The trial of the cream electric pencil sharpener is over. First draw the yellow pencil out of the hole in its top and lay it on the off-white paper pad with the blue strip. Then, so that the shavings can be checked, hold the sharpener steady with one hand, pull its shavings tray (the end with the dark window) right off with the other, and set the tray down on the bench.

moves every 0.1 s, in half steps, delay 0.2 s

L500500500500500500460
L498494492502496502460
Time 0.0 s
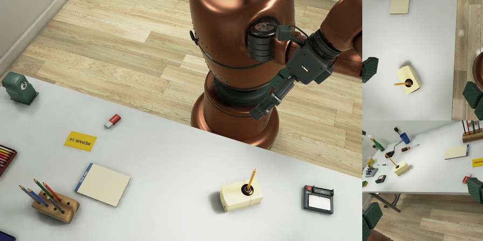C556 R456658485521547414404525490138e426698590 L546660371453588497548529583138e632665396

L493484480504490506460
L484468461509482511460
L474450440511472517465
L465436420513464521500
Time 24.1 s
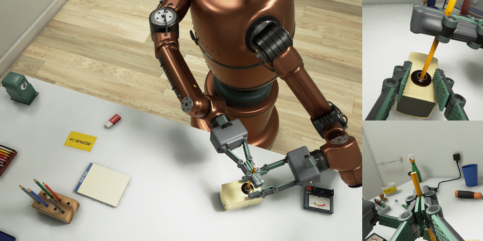C556 R546707340541497409409499459000e482695478 L547728344410538479478501598041e632760417

R509478487514500507500
R506478494508500503500
R498476502500502498500
R494474506
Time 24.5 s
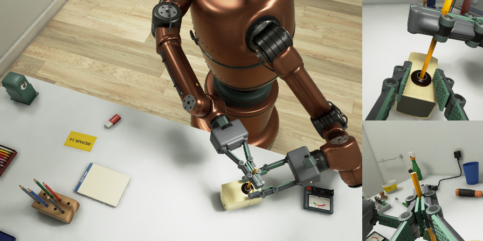C556 R547707338542502409409499458000e485688477 L547728344410538479478501598041e632760417

hold
hold
hold
hold
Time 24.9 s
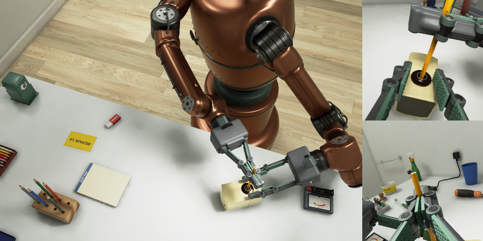C556 R546707339541499409409500459000e483693477 L547728344410538479478501598041e632760417

R501472508496498498500
R499466512492498497500
R501466508496498498500
R504468498504498502500
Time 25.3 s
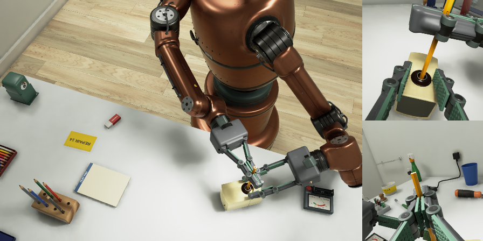C556 R546707340541498409409500459000e482696478 L547728344410538479478501598041e632760417

R509470489512498507500
R511470487514498507500
R508470496508500503500
R500466506498500498500
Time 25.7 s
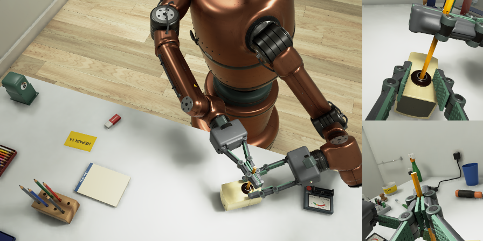C556 R546707339542501409409500458000e485689477 L547728344410538479478501598041e632760418

R495466514490500495500
R493466518488500493500
R499466510494498496500
R506468500504498502500
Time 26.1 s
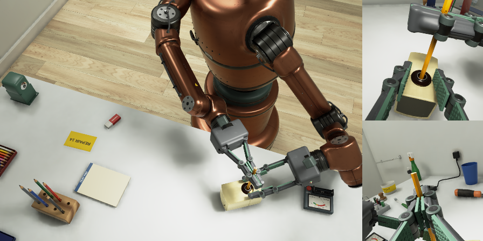C556 R546707339541498409409500459000e482695478 L547728344410538479478501598041e632760417

R511472491512498507500
R511472487514498507500
R508470496508500503500
R500468504498500500500
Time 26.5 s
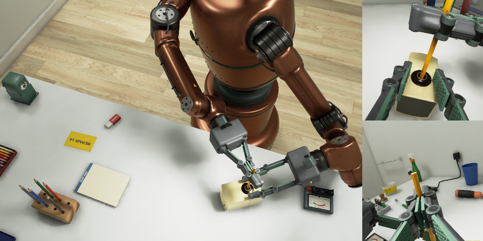C556 R546707338542501409409500458000e484689477 L547728344410538479478501598041e632760417

R497466508
hold
R500466506498498498500
hold
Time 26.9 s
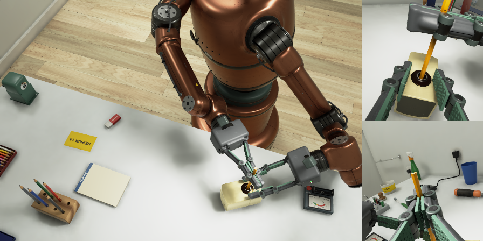C556 R546707339541500409409500459000e484691477 L547728344410538480478501598041e632760417

hold
hold
R496466500504498496500
R492466499505498490500 L500560500
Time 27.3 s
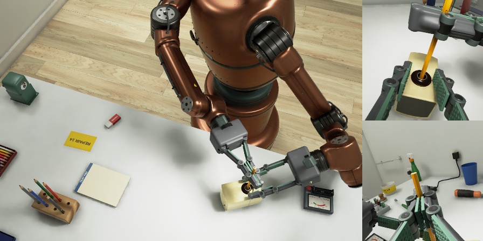C556 R546707339541500409409500459000e483692477 L547728344410538480478501598041e632760417

R494466504499498490500
R499464512492500499500
R507464516488500507500
R517464513491498515500
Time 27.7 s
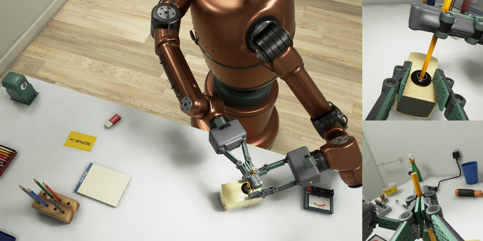C556 R545707339541498409409502459000e483693478 L547728344410537480478501598041e632760418

R522468505499498518500
R520468495509498515500
R509468487514498505500
R497468486516498495500
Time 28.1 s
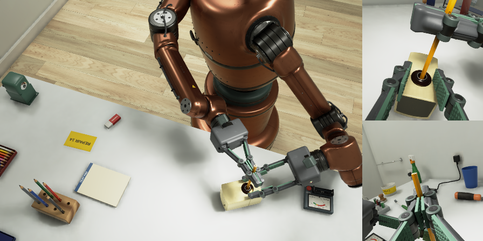C556 R547707339541499409409496459000e483694478 L547728344410537480478501598041e632760418

R488466493511500485500 L498560500
R482466501503500482500
R487466511493500486500
R495464518486500495500
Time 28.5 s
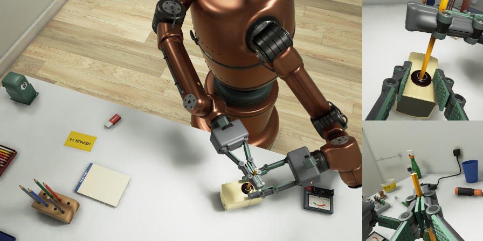C556 R546707338542502409409502458000e486686477 L547728344409537480478501598041e632760417

R507464518486500507500
R517466513489500515500
R522454505499498518500 L500560500
R520454495507498516500
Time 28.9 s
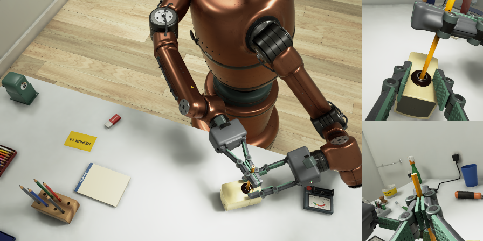C556 R546706340541497409409499459000e482696478 L547728344410537480479501598041e632760417

R509454489514498505500
R497454488514498495500
R496454498505498492500
R494452506498500494500
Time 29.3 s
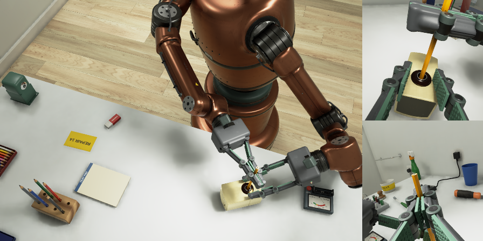C556 R547706338541503409409498459000e486686477 L548728344409537480479501598041e632760417

R495454510494500496500 L496560502
hold
hold
R500458506
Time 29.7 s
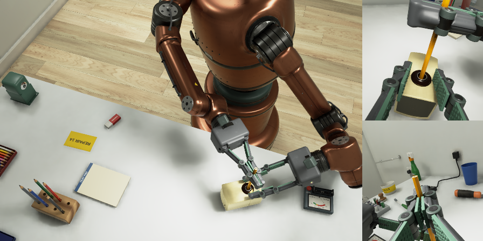C556 R546705339541500409409500459000e484689477 L548728344409537480479501598041e632760417

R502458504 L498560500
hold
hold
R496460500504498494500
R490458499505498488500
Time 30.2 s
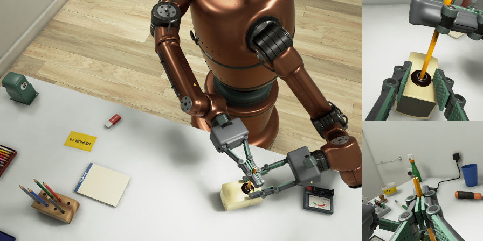C556 R546705339541500409409500459000e484689477 L548728344409537480479501598041e632760417

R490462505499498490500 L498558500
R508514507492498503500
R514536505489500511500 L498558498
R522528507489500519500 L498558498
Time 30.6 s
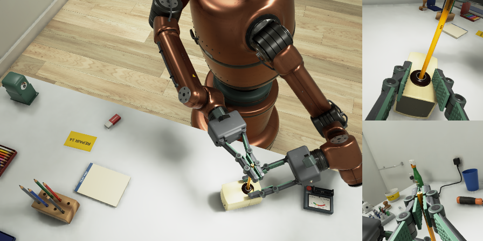C556 R544698340542498409409504458005e483685478 L547728344410538479478501598041e632760418

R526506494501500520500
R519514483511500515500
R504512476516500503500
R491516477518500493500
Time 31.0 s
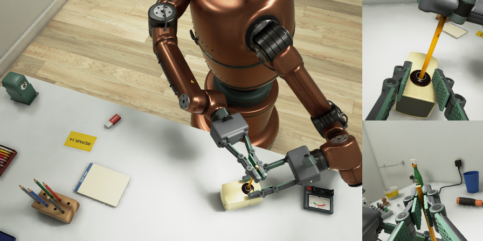C556 R547700341542498409409495458007e483687478 L547728344410538479478501598041e632760417

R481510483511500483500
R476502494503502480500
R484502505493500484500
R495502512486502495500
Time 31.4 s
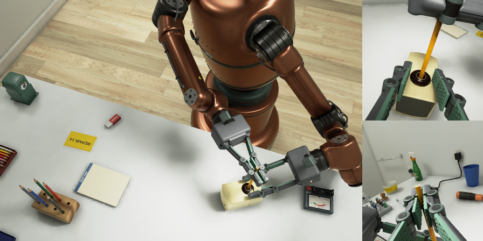C556 R546702339542503409409501458002e487680477 L547728344410538479478501598041e632760417

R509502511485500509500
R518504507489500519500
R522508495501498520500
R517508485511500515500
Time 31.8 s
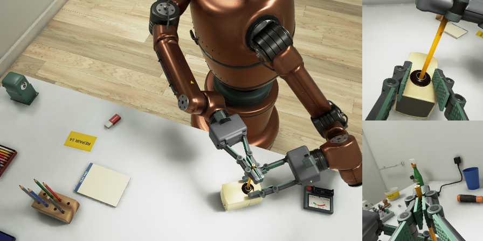C556 R546701341541496409409501458001e482692478 L547728344410538479478501598041e632760417

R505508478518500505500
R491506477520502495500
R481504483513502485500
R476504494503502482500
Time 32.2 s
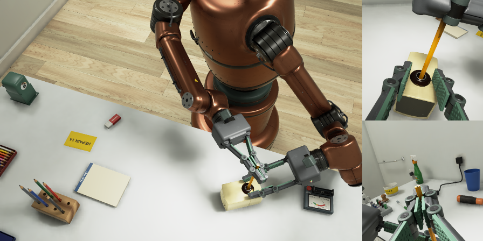C556 R548701339543501409410497457000e487680477 L547728344410538479478501598041e632760417

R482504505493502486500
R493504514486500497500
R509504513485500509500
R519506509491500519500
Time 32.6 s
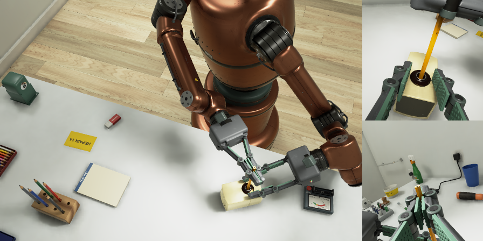C556 R545701339541499409409504459000e484686477 L547728344410538479478501598041e632760417

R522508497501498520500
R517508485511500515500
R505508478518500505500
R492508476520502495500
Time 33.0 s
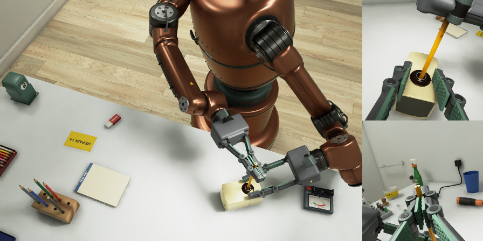C556 R547701341542497409409495458000e484687477 L547728344410538479478501598041e632760417

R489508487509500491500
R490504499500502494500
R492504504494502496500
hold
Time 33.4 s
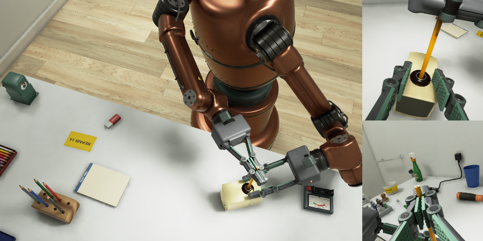C556 R547702339542502409409500458000e488680477 L547728344410538479478501598041e632760417

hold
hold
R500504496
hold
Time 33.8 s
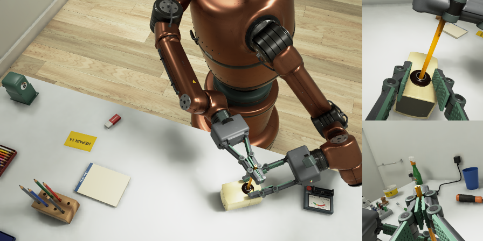C556 R546701340541499409409500459000e484686477 L547728344410538479478501598041e632760417

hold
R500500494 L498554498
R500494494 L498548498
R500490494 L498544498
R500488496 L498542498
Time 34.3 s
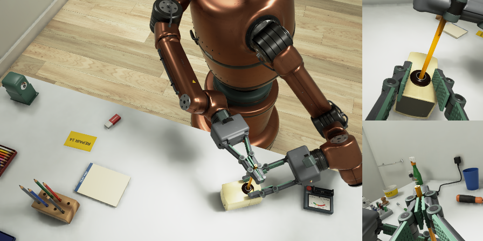C556 R546701340541499409409500459000e484685477 L547728344410539479478501598041e632760417

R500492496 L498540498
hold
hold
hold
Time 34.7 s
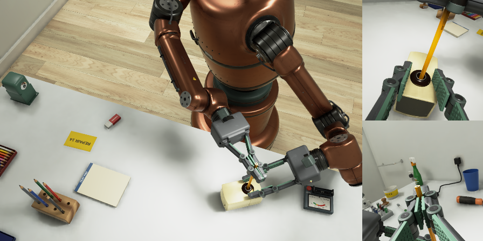C556 R546699340541499409409500459000e484683477 L547728344411540479478501598041e633759417

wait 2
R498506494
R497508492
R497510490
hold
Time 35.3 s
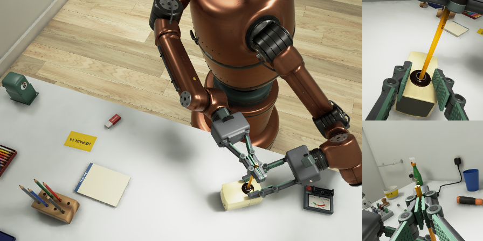C556 R546699340541499409409500459000e484683477 L547728344411541479478501598041e633759416

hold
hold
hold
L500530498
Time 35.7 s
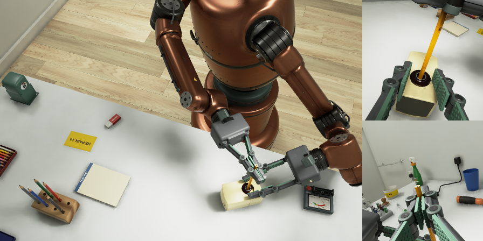C556 R546699339541499409409500459000e485682477 L547728344411541479478501598041e633759416

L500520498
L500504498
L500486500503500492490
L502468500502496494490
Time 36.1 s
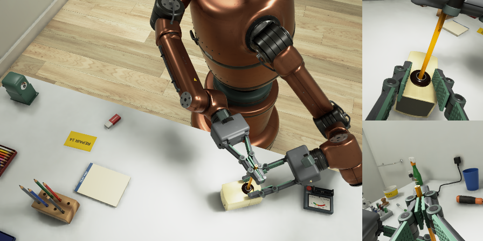C556 R546700339541500409409500459000e485682477 L547727344412542480478501598040e633757415

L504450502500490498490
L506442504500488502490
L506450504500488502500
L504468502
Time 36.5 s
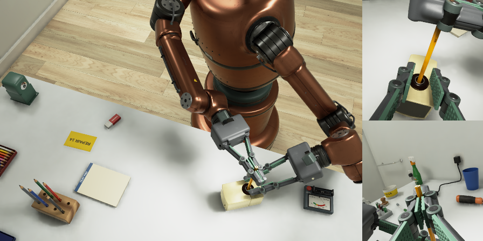C556 R546700338541499409409500459000e485682477 L548722344413544477475500597026e636753413

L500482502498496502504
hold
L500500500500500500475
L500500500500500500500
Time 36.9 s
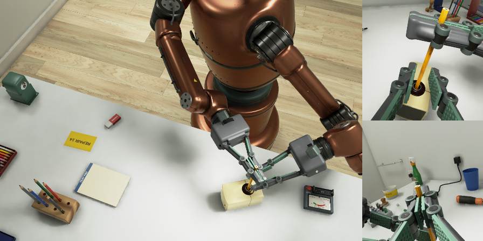C556 R546700338541499409409500459000e485683477 L548717344413543474472500596029e637752413

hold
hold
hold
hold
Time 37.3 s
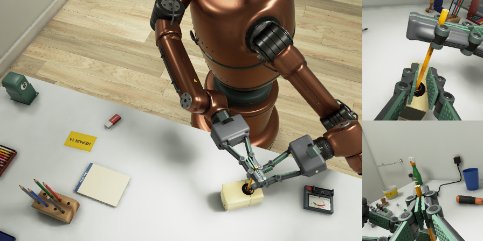C556 R546700338541499409409500459000e485683477 L548717344413543474472500596008e637751413

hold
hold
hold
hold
